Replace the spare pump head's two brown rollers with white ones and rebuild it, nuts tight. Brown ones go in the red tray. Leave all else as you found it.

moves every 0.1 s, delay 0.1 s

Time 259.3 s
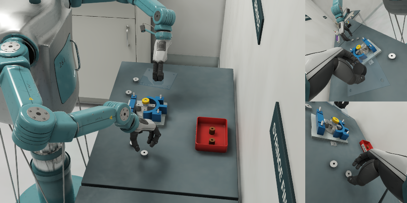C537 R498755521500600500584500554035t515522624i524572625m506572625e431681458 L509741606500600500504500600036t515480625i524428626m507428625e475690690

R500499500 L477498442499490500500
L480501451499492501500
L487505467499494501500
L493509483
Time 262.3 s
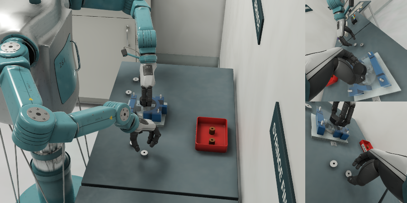C537 R498755521500600500584500554035t515522624i524572625m506572625e431681458 L498748577500600500488500599036t516480625i524428626m507429625e484694671

L501501499
L500502500
hold
hold
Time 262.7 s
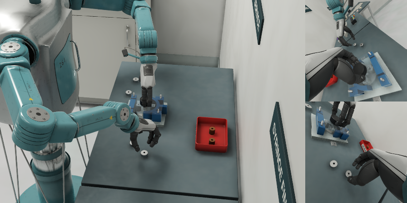C537 R498755521500600500584500554035t515522624i524572625m506572625e431681458 L499749577500600500489500599036t516480625i524428626m507429625e484694671

Lt500490498i499505499m500504499
Lt499500500i500501500m500501500
Lt500501500i500499500m500499500
Lt500501500i500498500m500498500
Lt500501500i500498500m500498500
Lt500502500i500497500m500497500
Lt500507500i500493500m500493500
Lt500505500i500494500
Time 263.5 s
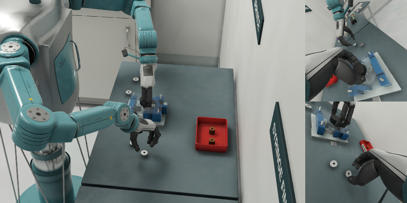C537 R498755521500600500584500554035t515522624i524572625m506572625e431681458 L499749577500600500489500599044t516483625i524424626m507425625e484694671

Lt499503500i500497500
Lt499500500
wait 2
L500496500
L500489500
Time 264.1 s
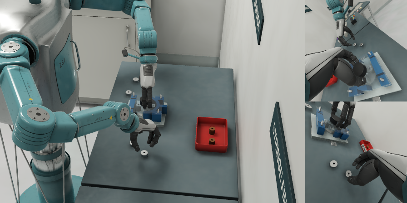C537 R498755521500600500584500554035t515522624i524572625m506572625e431681458 L499749577500600500489500599052t515487625i524420626m507420625e484694671

L500483502
L499481507
L497485518500497500500
L494493533500495500500
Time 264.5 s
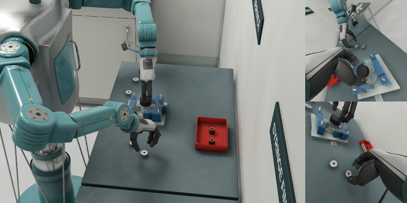C537 R498755521500600500584500554035t515522624i524572625m506572625e431681458 L498742579500600500488500599052t515487625i524420626m507420625e484691672

L491498546500493500500
L489500555500492500500
L489500559500491500500e464492553
L488500559500491500500e458489551
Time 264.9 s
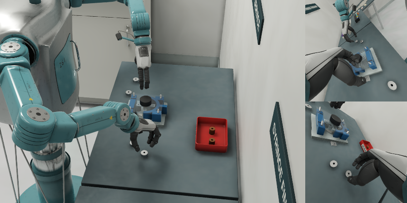C537 R498755521500600500584500554035t515522624i524572625m506572625e431681458 L494741599500600500477500597052t515487625i524420626m507420625e475689690

L488502559500491500500
L489506558501491501500
L491515550501493501500
L493528537500495500500
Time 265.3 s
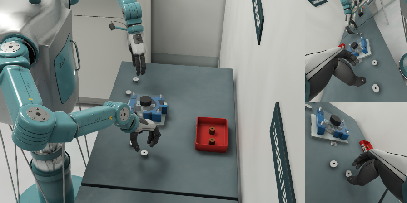C537 R498755521500600500584500554035t515522624i524572625m506572625e431681458 L489742624500600500465500593052t515487625i524420626m507420625e455685710

L495532523500497500500
L498526510
L500516503501499500500
L501507500
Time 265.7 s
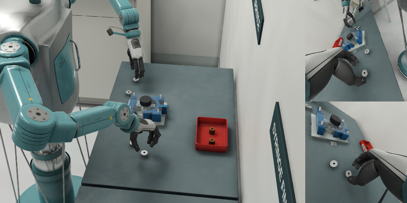C537 R498755521500600500584500554035t515522624i524572625m506572625e431681458 L487754632500600500461501592052t515487625i524420626m507420625e445686715

hold
hold
R500509500t500501500i500499500m500499500 L500508500t500497500i500504500m500503500
R500517500t500505499i499499500m500498499 L499517500t500495500i500506500m500505500
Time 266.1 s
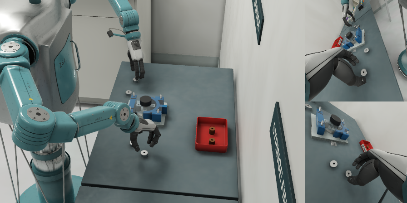C537 R498755521500600500584500554035t515522624i524572625m506572625e431681458 L487755632501600500461500592052t515487625i524420626m507420625e446686715

R500520500t500501500i500499500m500499500 L499520500500500501500t500495499i500506499m500505500
R501517500 L500517500t500495499i500506499m500505500
R500511500 L500510500t500496500m500505500
L500504500t500497500
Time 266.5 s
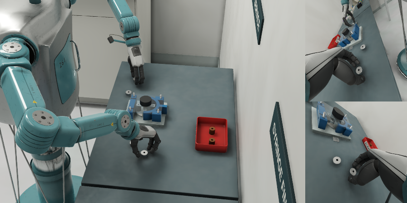C537 R498763521500600500584500554033t515523624i524571625m506571625e432685459 L487763632500600500460500592039t515481624i524427625m507426625e447689714

Lt500497500
Lt500497500i499502500m500502500
Lt500499500i500501500m500501500
Rt500505500i500495500m500495500 Lt500494500i500506500m500505500
Rt500511500i500490500m500489500 Lt500489500i500511500m500510500
Rt500511500i500489500m500489500 Lt500489500i500511500m500511500
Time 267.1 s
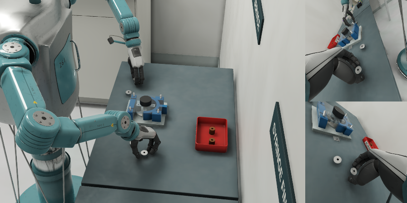C537 R498763521500600500584500554031t515524624i524570625m506570625e432685459 L487763632500600500461500592031t515477624i524431625m507431625e447690714

Rt500503499i499499500m500499499 Lt500498500i500501500m500502500
Rt501507497i499499499m500498498 Lt500492497i499501499m500502498
Rt502514495i499497498m500496497 Lt501485495i498504498m499504497
Rt502515495i499494498m499493497 Lt501485495i499506498m499506497
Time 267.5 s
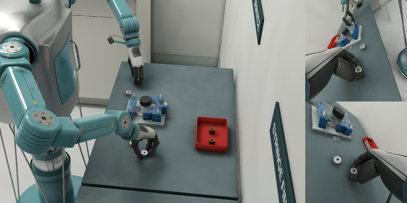C537 R498763521500600500584500554019t515530624i524564625m506564625e432685459 L487763632500600500461500592019t515471624i524437625m507437625e447690714

Rt501514496i499492498m499492497 Lt501485496i499509498m499509497
Lt501486496i499509497
hold
hold
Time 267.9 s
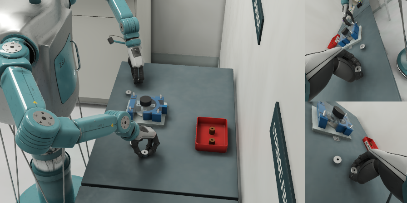C537 R498763521500600500584500554017t515532623i524564625m506563625e432685459 L487763632500600500460500592016t515469624i524437625m506437625e447690714

hold
R500496500 L500495500
R500488500 L500486500
R501475502500496500500 L500471496500498500500
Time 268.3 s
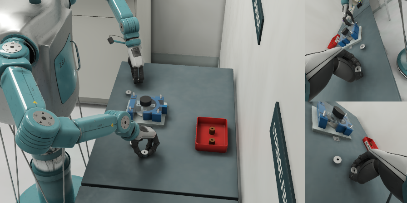C537 R498762521500600500584500554017t515532624i524564625m506563625e432685459 L487762632500600500461500592016t515469624i524438625m506438625e447689714

R502461506500490500500 L500455490500494500500
R503459512500482500500 L499454478500487500500
R505468517500473501500 L498467463501479500500
R507477521500466501500 L499479452500472500500
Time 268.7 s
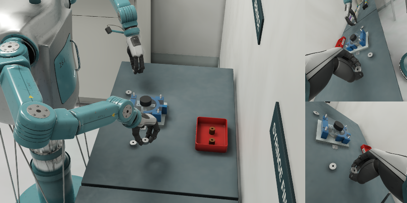C537 R498749523501600500575500566017t515532624i524564625m506563625e432679458 L487747627500600500452500588016t515469624i524438625m506438625e448686714

R509485524500462500500 L501489444500467500500e561525446
R508491525500461500500 L500496441499465500500e563530425
R507495526500459500500 L499499443499466499500e553529415
R507498527501458500500t500514496 L499501449499469499500e537525416
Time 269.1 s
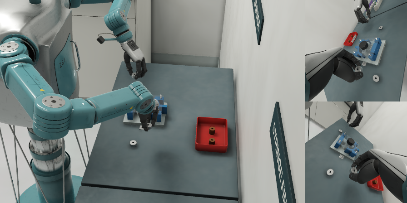C537 R502741533500600499532501595017t515532624i524564625m506563625e444677465 L487741605499600501419499558016t515469624i524438625m506438625e472696693

R508499528501457500500 L498506465500479500500
R508500528500457500500e540507544 L498512483500489500500
R508500529500457499500e539504550 L499510495
R508500528500457499500e536503555
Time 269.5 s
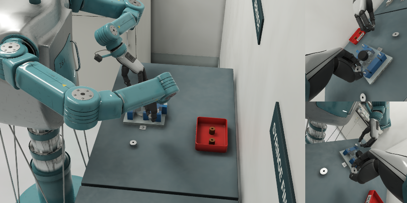C537 R505741544499600500470500595017t515532624i524563625m506563625e460681481 L487743589500600500404500529016t515469624i524438625m506438625e482704667

R508501527500457500500e531503561 L500501500
R509500526499458500500
R508501526499460499500
R507503524499463499500
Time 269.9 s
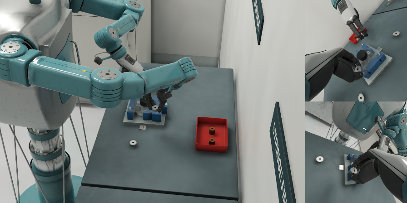C537 R508741556499600500420499560017t514532624i524563625m506563625e473682506 L487744589500600500404500529016t515469624i524438625m506438625e482705667

R505507516499473499500
R503511509500485499500
R502509503
R501504500499499500500
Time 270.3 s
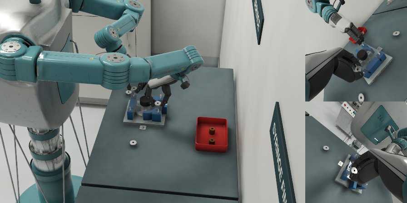C537 R510743564500600500403500523017t514532624i524563625m506563625e476684527 L487744589500600500404500529016t515469624i524438625m506438625e482705667

R500500499499500500500
R500500500 Lt500485495m501507497
hold
hold
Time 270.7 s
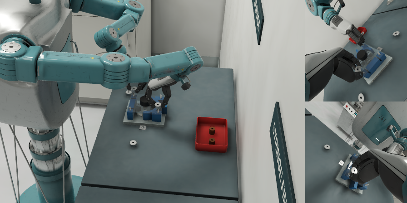C537 R510744564500600500402500522017t514532624i524563625m506563625e476685529 L487744589500600500404500529016t515469624i524438625m506438625e482705667

hold
R501501499 L499501500
R501504499 L499504500
R500508500 L499508500
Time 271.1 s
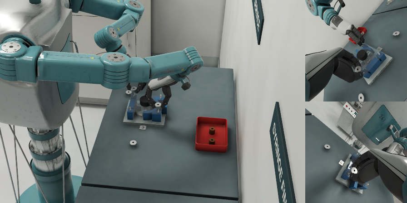C537 R510745564500600500403500522017t514532624i524563625m506563625e476685529 L487745589500600500404500529017t514469624i524438625m507437625e482705667

R500509500 L500509500
R500508500 L500509500
R500505500
hold
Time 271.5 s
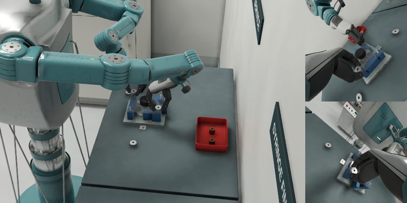C537 R510748564500600500403500522017t514532624i524563625m506563625e476687530 L486748589500600500404500529017t514469624i524438625m507437625e481707668

hold
hold
R500501500500514500500 L501500499500515500500t503485495
R500501500500531500500e498498462 L501500499500531500500
R500501500501545499500 L501500500500545500500
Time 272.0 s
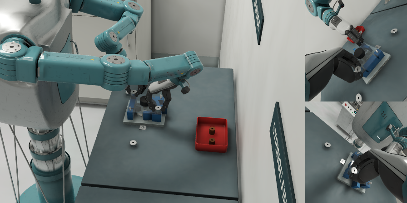C537 R510748564500600499404500529017t514532624i524563625m506563625e476688528 L486748589500600500407500537017t514470624i524438624m507438625e480706670

R500501500501553499500m501494498 L501501500500553501500e494470536
R500501500501552500500 L500500500500552501500e498466525
R500501500501547501500 L500500500499547500500
R500501500501544500500e484492459 L500501500499543500500
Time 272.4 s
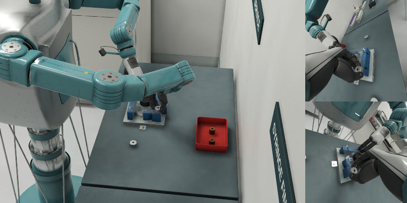C537 R510748564501600499446501584017t514532624i524563625m507563625e472687504 L487749589500600501453499588017t516470624i524438624m507438625e478694683

R500501500501543500500 L501500500499541500500
R500500500501541500500e487480473 L501500499500541500500
R500501500501538500500 L501500499500538500500
R501501501500532500500e496471493 L500500499500533500500
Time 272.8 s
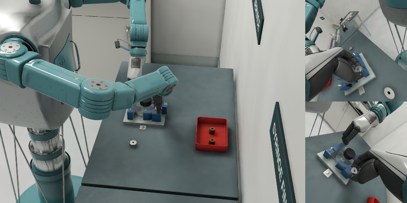C537 R510748564500600499505501600017t514531624i524563625m507563625e466681489 L487749589500600500512500599017t517470624i524438625m507438625e481687682

R501501501500528500500 L500500500500529500500
R500501500500526500500 L500500500500527500500t499484495i499507498m499506498
R500501500501526501500e500486502 L500500500500527500500
R499501501500529501500e497512494 L500500500500529500500
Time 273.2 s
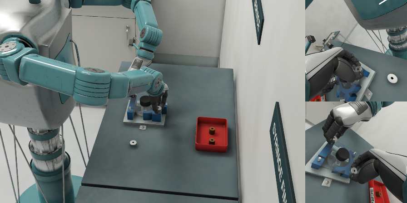C537 R510749564501600499547500588017t514531624i524563625m507563625e465669488 L487749589500600500553500585017t517470624i524438625m507438625e483689675

R500501501500533500500e495533489 L500500499501533500500
R501501500500535499500t505514496e496542493 L500500499501535500500
R502500500501536500500e499538501 L501500499500535500500
R502500500500537500500 L501500500500536500500
